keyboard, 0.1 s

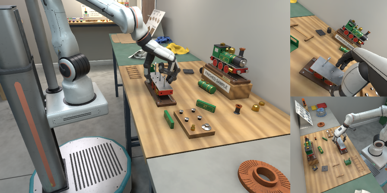R 69 339 778, -1 100 1, 97 1 23, 72, tips 21 20 177, 34 113 178, 9 113 178, -14 58 87, -31 56 78. Base. Camera 1260, 0 48 88, 100 -1 0

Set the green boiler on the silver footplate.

> r8 ring 0 -1 2 little -1 0 1
